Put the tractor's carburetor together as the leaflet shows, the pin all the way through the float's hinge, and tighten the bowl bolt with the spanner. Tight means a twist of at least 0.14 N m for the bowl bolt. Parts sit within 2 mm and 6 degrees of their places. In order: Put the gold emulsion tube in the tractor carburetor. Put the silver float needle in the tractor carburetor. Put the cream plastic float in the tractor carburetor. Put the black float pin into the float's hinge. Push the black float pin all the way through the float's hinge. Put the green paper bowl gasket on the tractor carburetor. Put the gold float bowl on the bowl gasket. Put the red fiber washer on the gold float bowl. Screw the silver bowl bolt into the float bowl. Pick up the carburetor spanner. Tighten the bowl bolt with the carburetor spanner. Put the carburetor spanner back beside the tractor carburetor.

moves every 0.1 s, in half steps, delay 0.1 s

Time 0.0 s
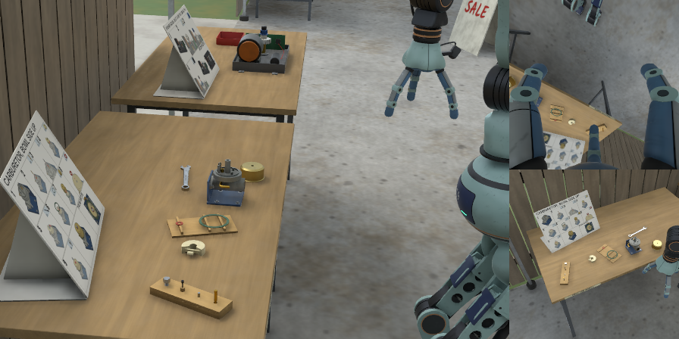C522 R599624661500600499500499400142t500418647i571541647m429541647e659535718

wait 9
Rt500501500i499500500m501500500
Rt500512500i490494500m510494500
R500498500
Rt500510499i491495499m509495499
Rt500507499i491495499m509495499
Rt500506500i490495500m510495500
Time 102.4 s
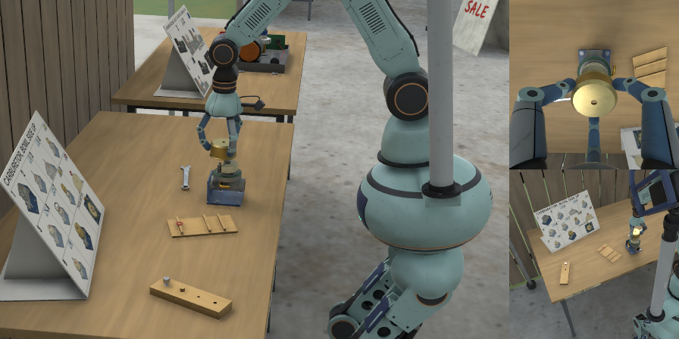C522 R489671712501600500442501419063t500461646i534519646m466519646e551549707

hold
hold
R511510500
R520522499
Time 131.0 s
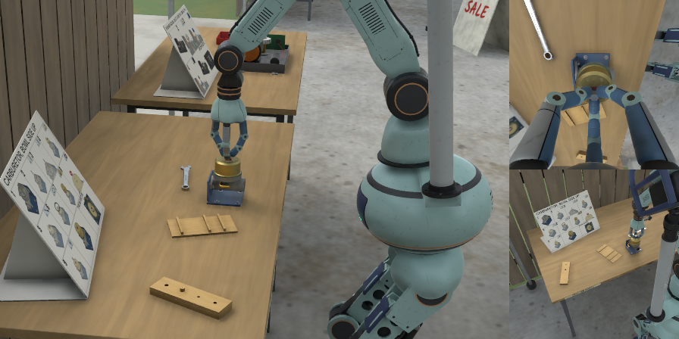C522 R491675712500600500581500442009t500488646i511506646m489506646e551549707

hold
hold
R500502500
R500504500
R500506500
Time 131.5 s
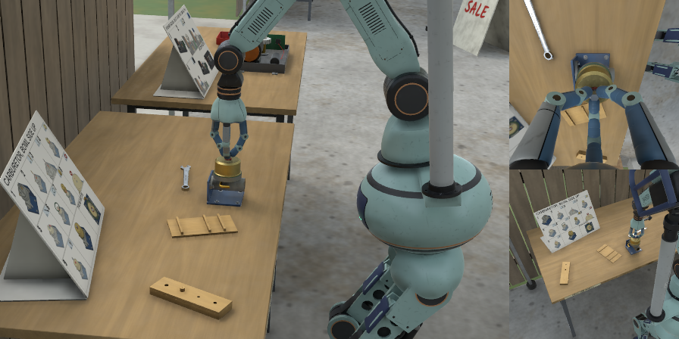C522 R491675712500600500581500442009t500488646i511506646m489506646e551549707

R500500500
hold
hold
hold
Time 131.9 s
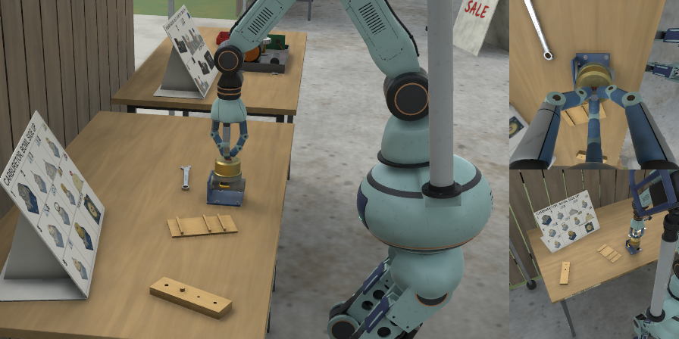C522 R491675712500600500581500442009t500489646i511506646m489506646e551549707

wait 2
R500500500500502500500
R500502500500532500500
R500502500501574501500
R500502500501596501500
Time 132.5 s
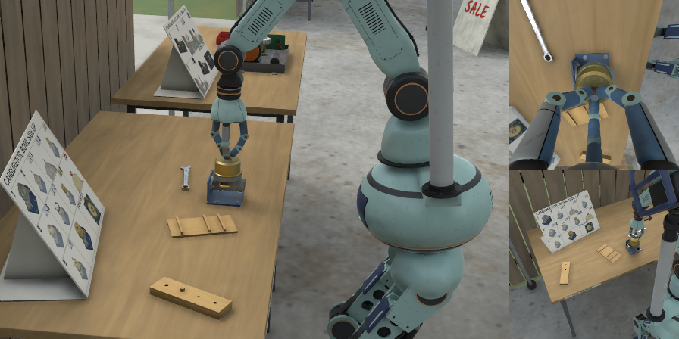C522 R491675712500600500575500434009t500489646i511506646m489506646e551549707

R500500500500602500500
R500500500500602500500
R500502500500604500500
R500502500500604500500
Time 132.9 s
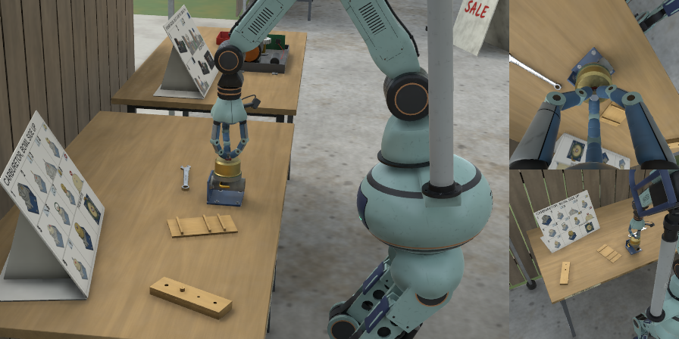C522 R491675712500600500509500400009t500489646i511506646m489506646e551549707

R500502500500604500500
R500502500501606501500
R500500500501604501500
R500500500500604500500
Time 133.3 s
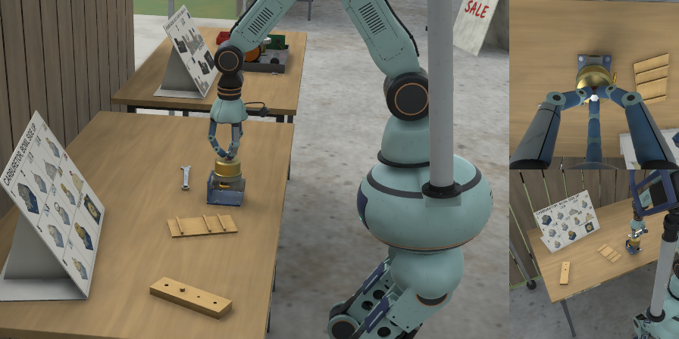C522 R492675712500600500435500424009t500489646i511506646m489507646e551549707

R500500500500604500500
R499500501500602500500
R500502500501602501500
R500502500501604501500
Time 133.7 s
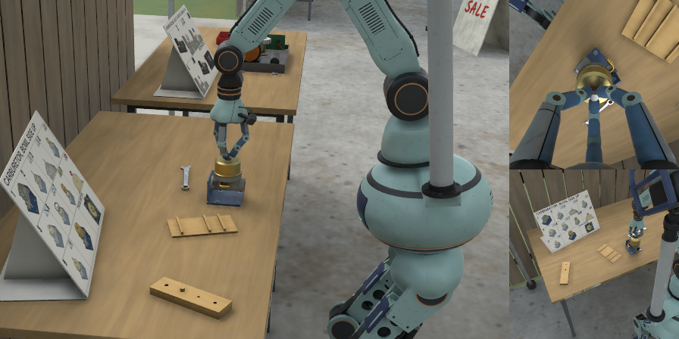C522 R491675712501600500400501492009t500489646i511506646m489506646e551549707

R500502500499604501500i492496496m507495496
R500502500499604501500
R500500500501604501500
R500500500501604501500
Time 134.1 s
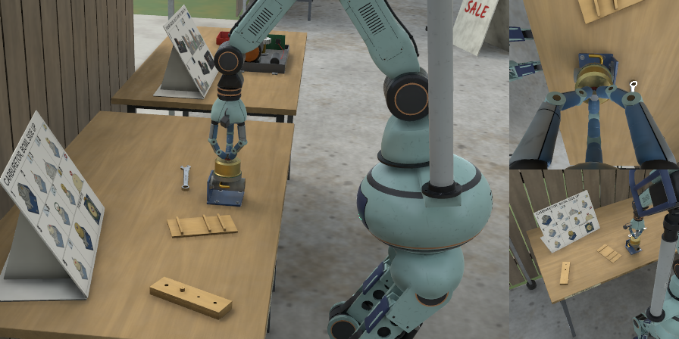C522 R492676712500600500424500565009t500488646i511506646m489506646e550549707

R500502500500604500500
R500502500500604500500
R500500500501602501500
R500500500501602501500
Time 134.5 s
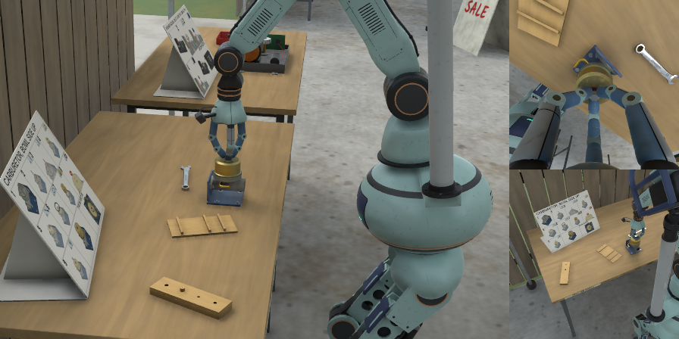C522 R491676712500600500494500600009t500488646i511506646m489506646e550550707

R500500500500604500500
R500500500500604500500
R500502500501602501500
R500502500501604501500
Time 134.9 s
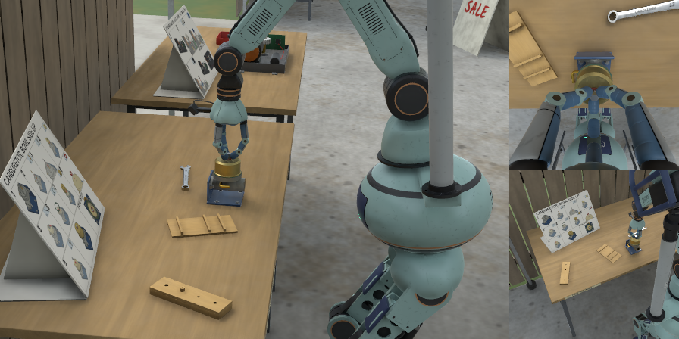C522 R491676712501600500566500575009t500488646i511506646m489506646e550550707

R500500500500602500500
R500500500500572500500
R501500499500530500500
R501500499
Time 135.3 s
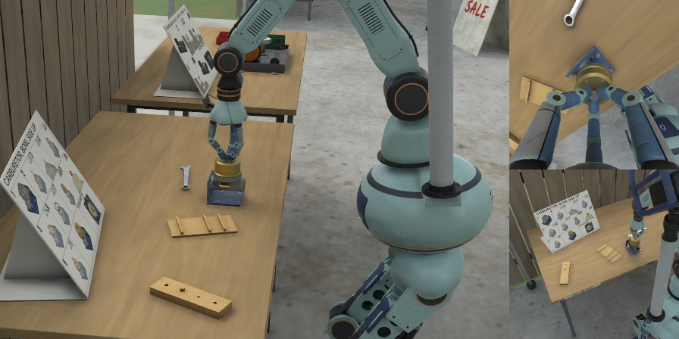C522 R491676712500600500599500515009t500488646i511506646m489506646e550550707

hold
Rt500505497i493496496m507496496
Rt500502499i497498498m503498498
Rt500499500i501500500m499500500
R500500500t500498500i502502500m498501500
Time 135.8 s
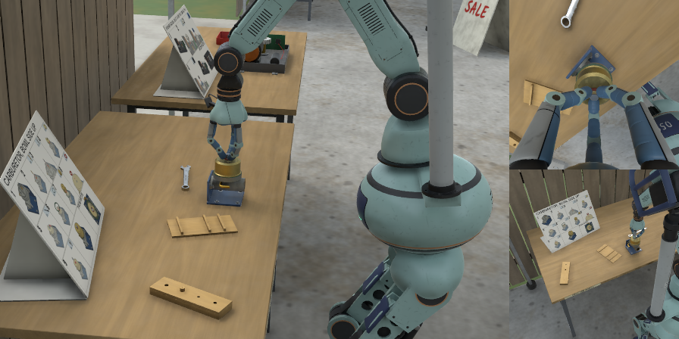C522 R491676712500600500599500513009t500488646i511506646m489506646e550550707

Rt500496500i503503500m496502500
Rt500496500i503502500m496503500
Rm497502500
Rt500498500
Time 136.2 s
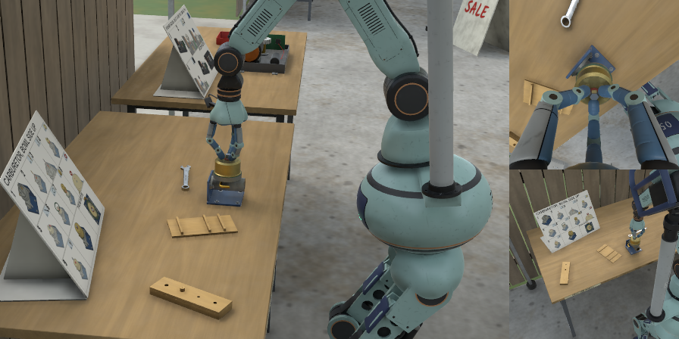C522 R492677712500600500599500513017t500484647i514508646m485508646e550550707

hold
R500500500500468500500t500499500
R500500500500424500500
R500500500500400500500
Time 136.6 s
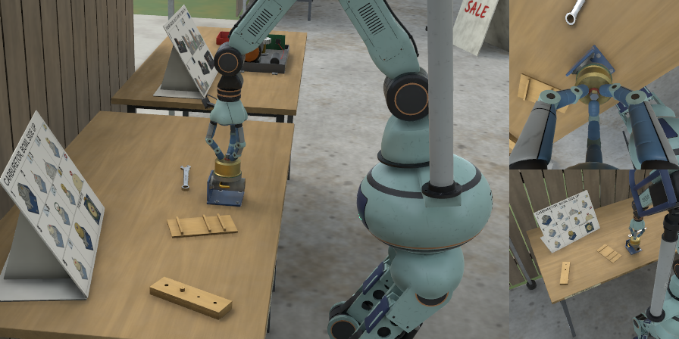C522 R491677712500600500595500530021t500482647i516509647m484509646e550550707

R500500500500396500500
R500500500500396500500
R500500500499394499500
R500500500499392499500
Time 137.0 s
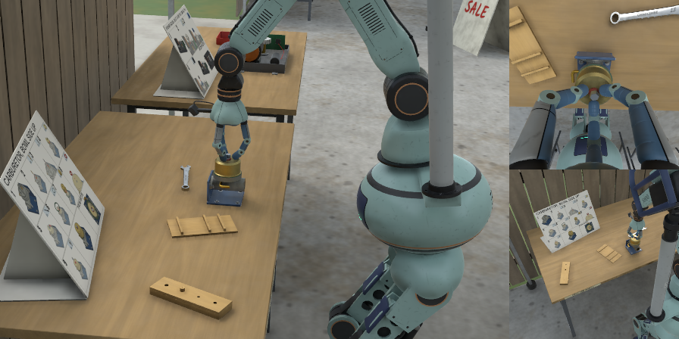C522 R491677712500600500546500589021t500481647i516509647m484509646e550550707

R500500500500392500500
R500500500500394500500
R500500500499396499500
R500502500499396499500
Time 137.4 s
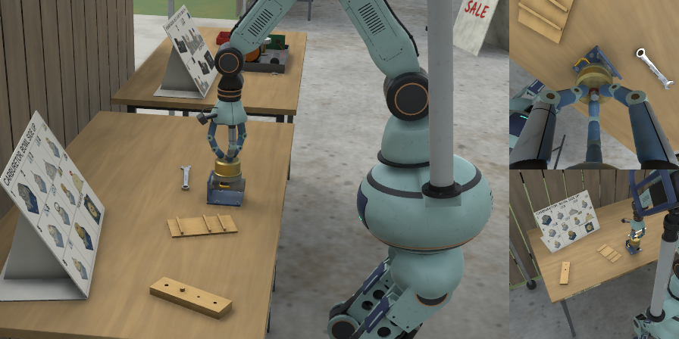C522 R492676712500600500467500594021t500481647i516509647m484509646e550550707

R500502500500394500500
R500500500500394500500i501501500
R500500500500396500500
R500500500499396499500
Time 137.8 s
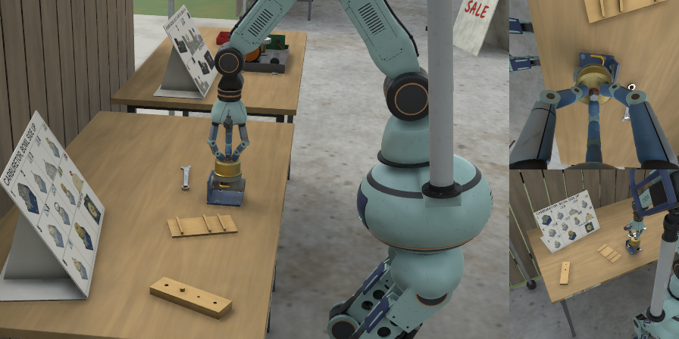C522 R491677712500600500409500542021t500482647i516509646m484509646e550550707

R500500500500394497500
R499502501500392500500
R500502500500394500500
R500500500500394500500
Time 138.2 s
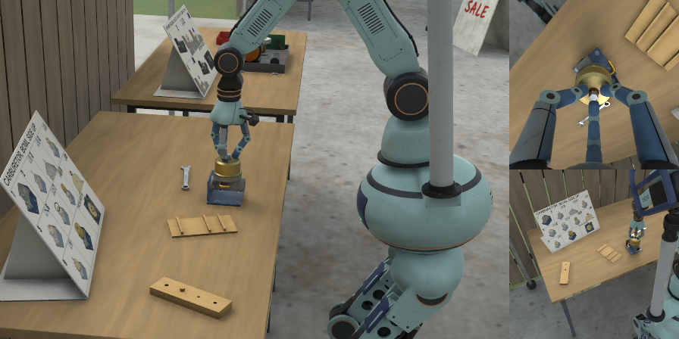C522 R491677712500600500407500463021t500482646i516510646m484509646e550550707

R500500500500394500500
R500502500500396500500
R500502500501394499500
R500502500501394499500
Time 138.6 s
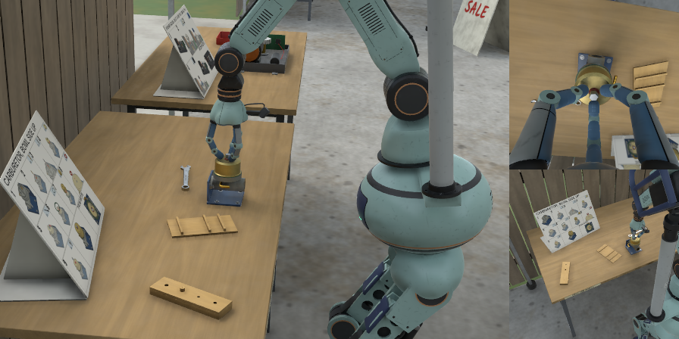C522 R491677712500600500462500407021t500482646i516510646m484509646e550550707

R500502500499396499500
R500502500499394499500t500499500
R500502500500396500500
R500502500500426500500
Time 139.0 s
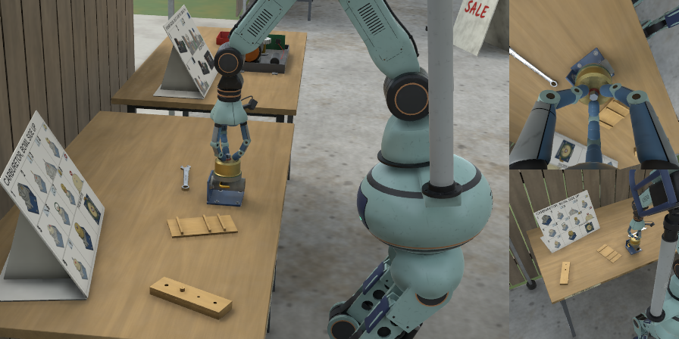C522 R492677712500600500540500408021t500482646i516510646m484509646e550550707

R500502500500468500500m500501501
Ri501499501
Rt500499501m499501501
Rt500501501i499498501m501500501
Rt500505500i496497500m504498500
Rt500506500i495497500
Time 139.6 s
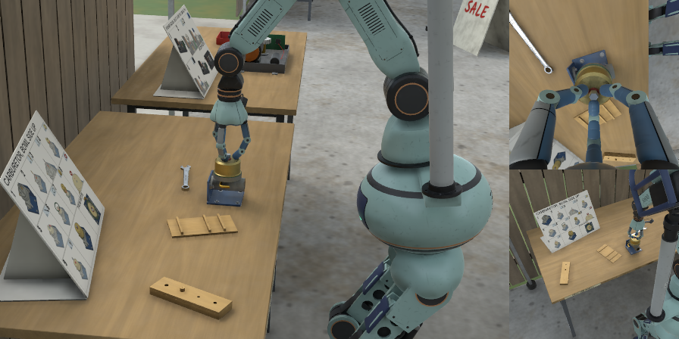C522 R492677712500600500561500421021t500481647i516509647m484509647e550550707

Rt500506500i495497500m505497500
Rt500505500i495497500m504498500
R500502500t500500499i499499500m505498500
Rt500504498i496497498m504498498
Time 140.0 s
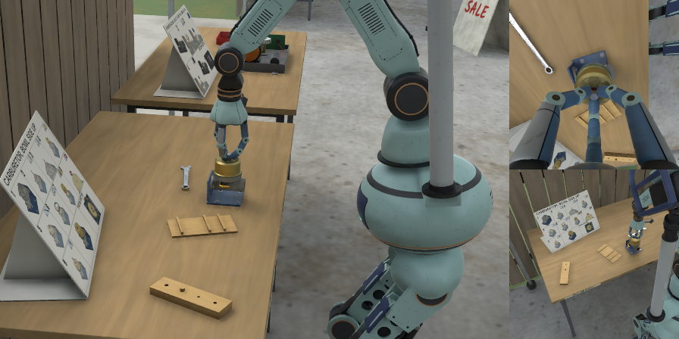C522 R492676712500600500561500421010t500487648i511507647m489506647e550550707

Rt500507496i492495495m507496495
Rt500508496i490495494m508496494
R500502500500532500500i491495495
R500502500500574500500t500507497m508496496
R500502500500598500500
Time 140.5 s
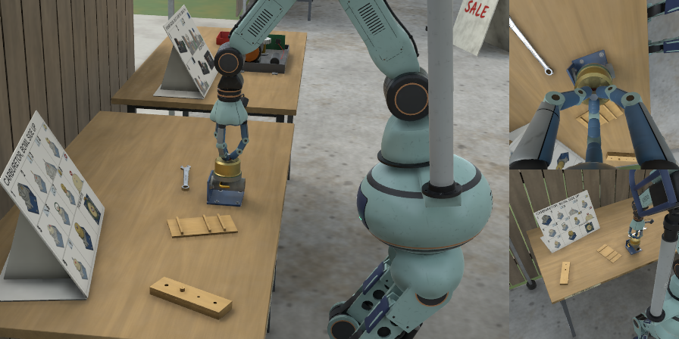C522 R492677712500600500553500415009t500488646i510506646m490506646e550550707

R500502500500602500500m507495496
R500502500501604501500
R500502500501604501500
R500502500500604500500
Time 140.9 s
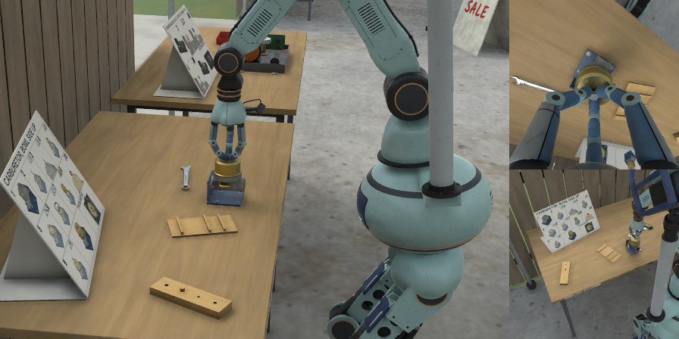C522 R491677712500600500481500402009t500488646i511506646m489506646e550550707

R500502500500604500500
R500502500501604501500
R500502500501604501500
R500502500499602501500
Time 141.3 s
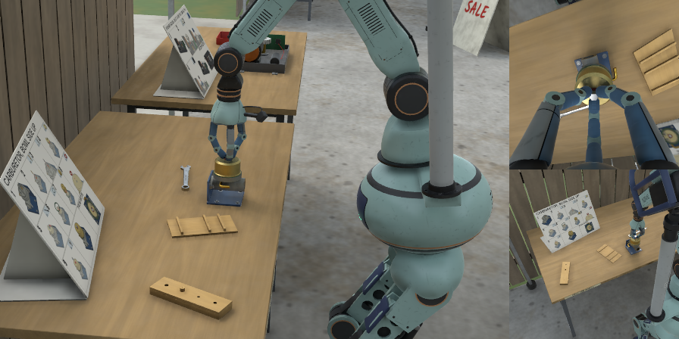C522 R491677712500600501417501445009t500488646i511506646m489506646e550550707

R500502500499604501500
R501502499500604500500i491497496m508494496
R501502499500602500500
R500502500501604501500
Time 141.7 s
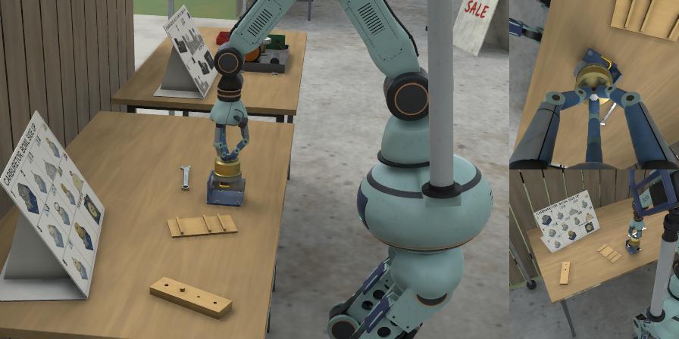C522 R491677712500600500402500519009t500488646i510506646m489506646e550550707

R500502500501604501500
R500502500500604500500
R500502500500604500500
R500502500500602500500
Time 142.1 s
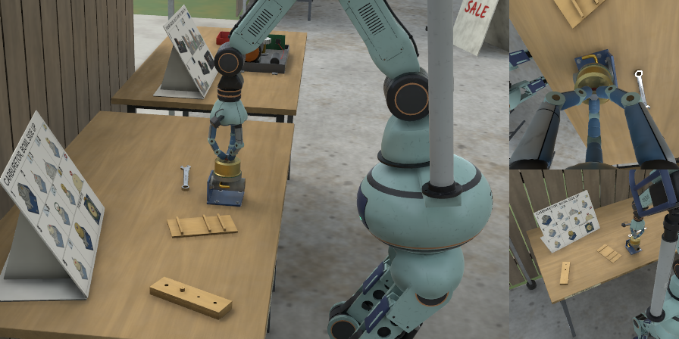C522 R491677712500600500444500583009t500488646i510506646m489506647e550550707

R501502499501604501500
R501502499501602501500
R500502500500602500500
R500502500500572500500
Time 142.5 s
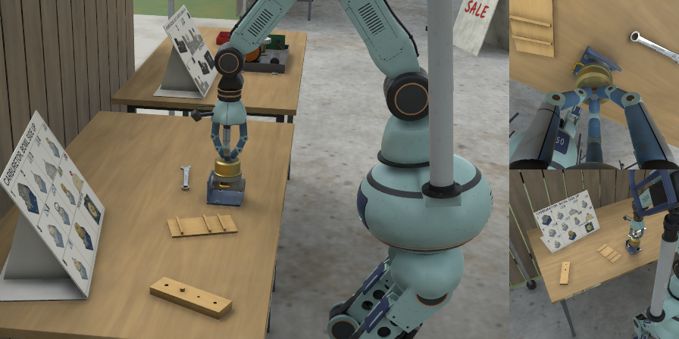C522 R491677712500600500519500598009t500488646i511506647m490506647e550550707

R500502500500530500500
R500502500500506500500
hold
Rt500506498i492497496m506494496
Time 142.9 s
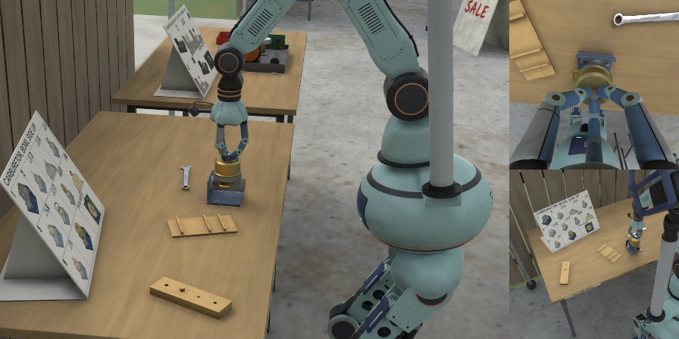C522 R491677712500600500550500587009t500488646i511506647m490506647e550550707

Rt500502499i496499498m503497498
Rt500499500i501500500m499500500
Rt500497500i502501500m498501500
Rt500495500i504502500m496502500
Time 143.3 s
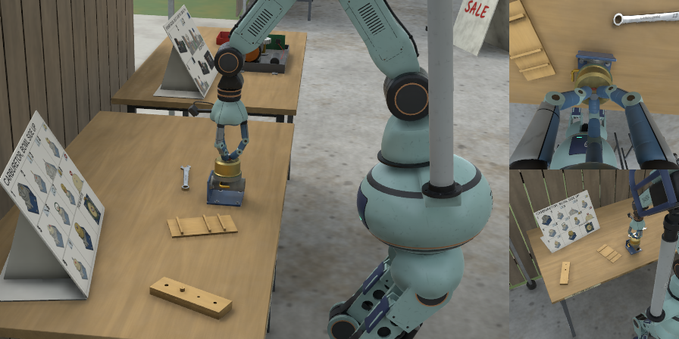C522 R492677712500600500550500587011t500487647i511507647m489507647e550550707

Rt500494500i505503500m495503500
Rt500494500i505503500m495503500
Rt500495500i505503500m495503500
R499502499500498500500t500496501
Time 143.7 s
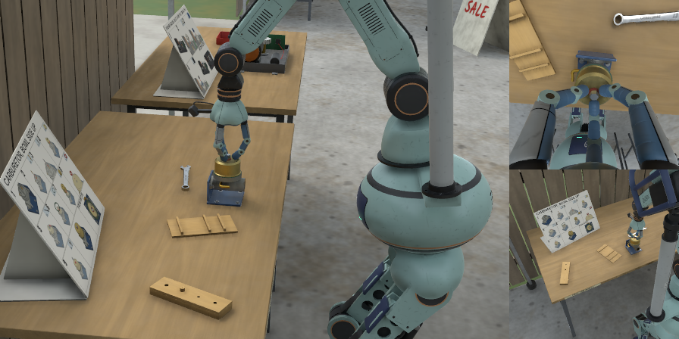C522 R492677712500600500549500587021t500481646i516509646m484509646e550550707

R499500499500470500500
R500500500500428500500t500502499i496497498m504497498
R500502500500406500500t500510496i486492494m514492494
R500502500500400500500t500517492i478487488m522487488
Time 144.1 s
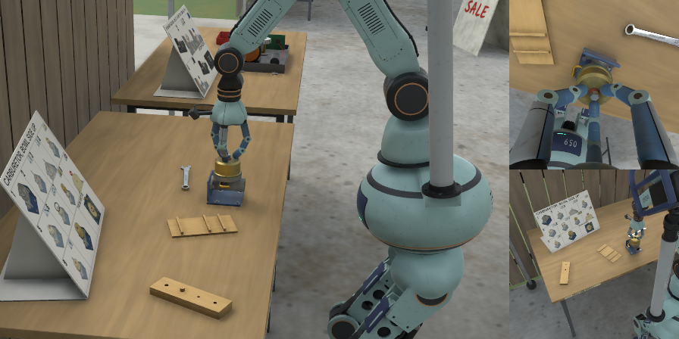C522 R491677712500600500516500599021t500481646i516509645m484509645e550550707

R500500500500400500500t500515492i481489488m519489488
R500498500499400499500t500507496i488493492m514494492
R501498499500400497500t500501500i495498498m506499498
R501500499500400500500t500498501i498500499m503501499
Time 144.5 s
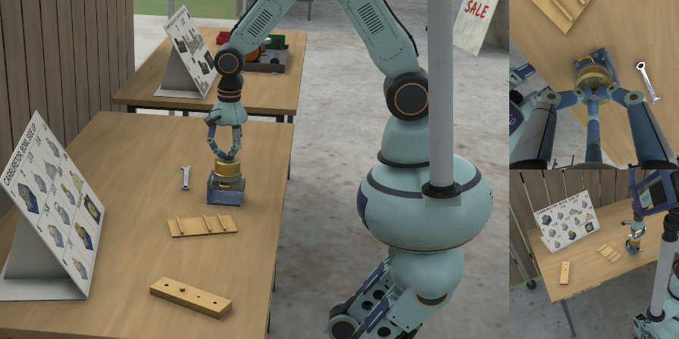C522 R491677712500600500444500583010t500487643i511506643m488505644e550550707

R500500500500400500500
R500500500500402500500i499499499m503501499
R500500500499400499500m502499499
R500500500499400499500t500501500i498498499m503498499
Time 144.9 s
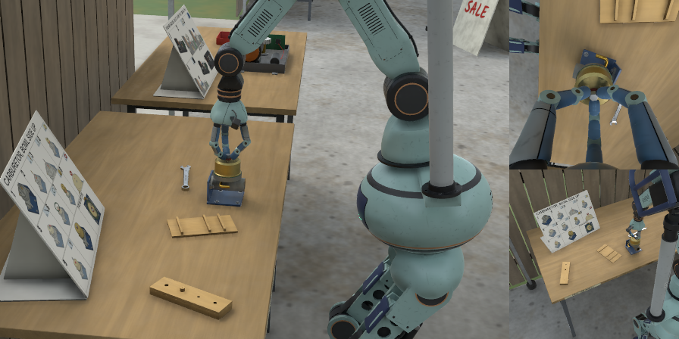C522 R491677712500600500402500521012t500485644i511507643m488507644e550550707

R500500500500400500500t500496502i506503503m495503503
R501500499500402500500i507503504m494504503
R501500499501400499500i507503504m494504503
R500500500500398500500t500499501i502501501m497502501
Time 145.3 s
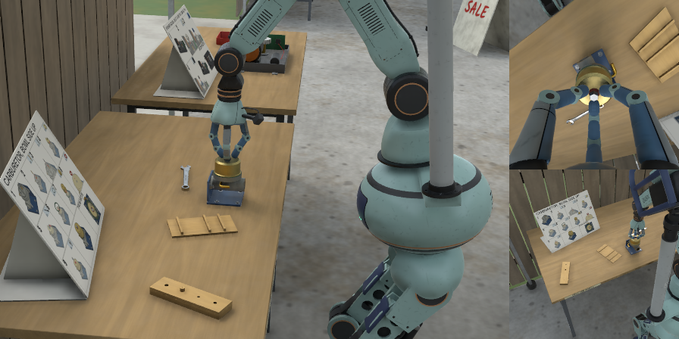C522 R492677712500600500414500448020t500482646i516509646m484509646e550550707

R500502500500398500500m499501501
R500502500500400500500
R500502500501402499500i501500501
R500502500501400499500
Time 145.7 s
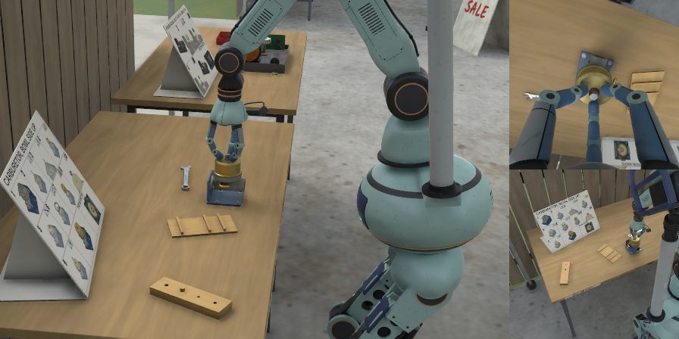C522 R491677712500600500474500403022t500481647i516510647m483509647e550550707

R500502500499400499500
R500502500499402499500
R500502500500430500500m500501500
R500502500500470500500i501499500
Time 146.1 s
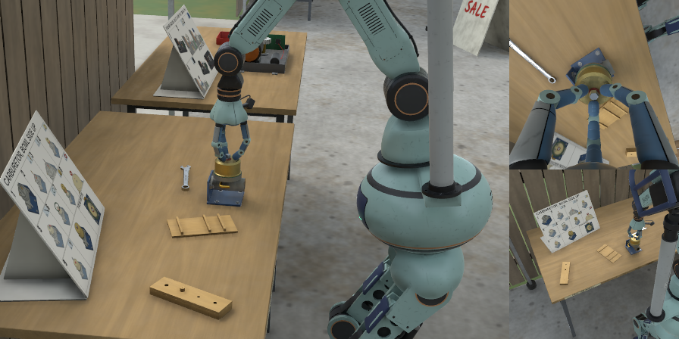C522 R491676712500600500545500411022t500481647i516510647m483509647e550550707

hold
Rm501501500
Rt500502500i498498500m502500500
Rt500505500i495497500m505498500
Rt500505500m504497500
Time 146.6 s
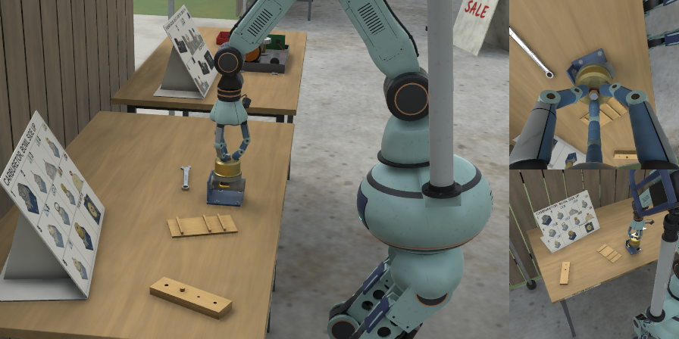C522 R491677712500600500551500414020t500482647i516509647m484510647e550550707

Rt500505500i495497500m504497500
Rt500505500i495497500m504497500
Rt500500499i499500500m505497500
Rt500502499i497499499m502499499
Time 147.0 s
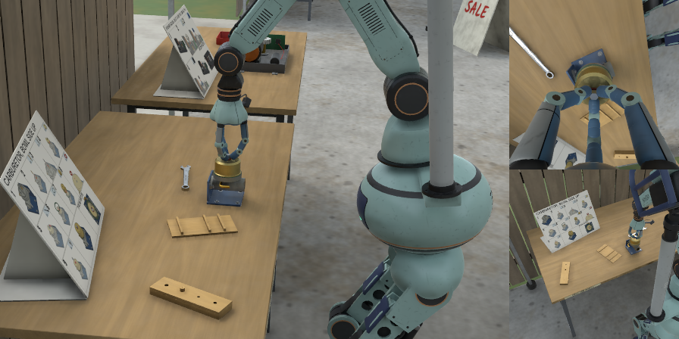C522 R492676712500600500551500414011t500487647i511506648m488507647e550550707

Rt500506497i493496496m505497496
R500504500500502500500t500509496i490494494m508495495
R500502500501532501500
R500502500501574501500t500507497
R500502500500596500500
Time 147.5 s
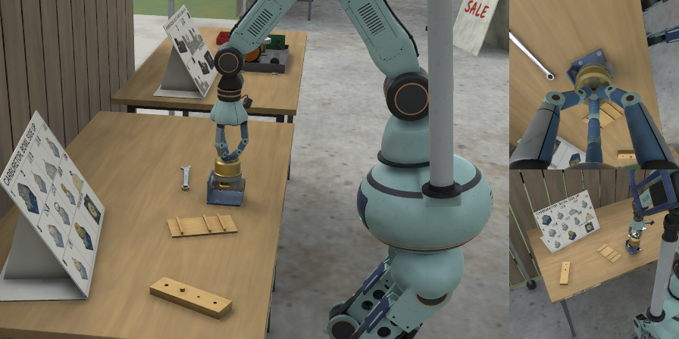C522 R492677712500600500542500409009t500488646i511506646m490506646e550550707

R500502500500602500500
R500502500500604500500
R500502500500604500500
R500502500500602500500
